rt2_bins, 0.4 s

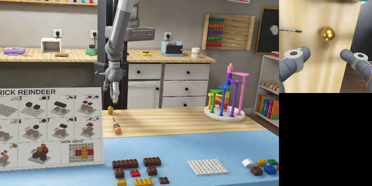R 321 -310 818, 0 1 -100, -88 47 0, 52, tips 0 -39 176, 30 125 157, 0 36 178, -30 125 156. Base. Camera 1512 -1260 1311, -69 66 -29, 68 73 5

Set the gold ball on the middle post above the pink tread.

0 120 121 116 127 128 123 168 128 128 128 128 128 128 128 128 128 128 128 128 128 128 128
